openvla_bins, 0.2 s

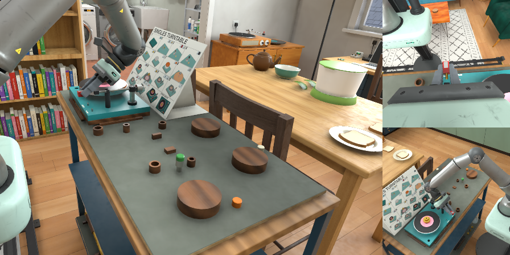R -348 -116 919, -70 71 -10, -53 -41 74, 15. Base. Camera 1249, 8 -89 -44

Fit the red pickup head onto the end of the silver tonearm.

128 130 129 128 127 129 0 128 128 128
